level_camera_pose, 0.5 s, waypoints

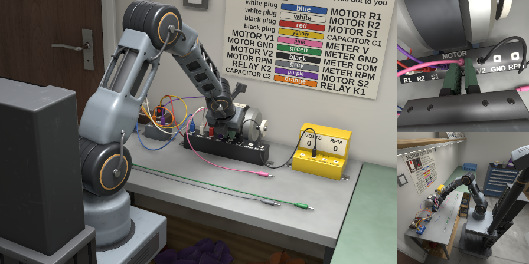R 114 607 1362, 25 80 55, 91 0 -41, 10. Base. Camera 1492, 1 41 91, 100 -3 0
R529652590525580555591500459010 B500500500

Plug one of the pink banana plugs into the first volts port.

R528652590526578557591500459000
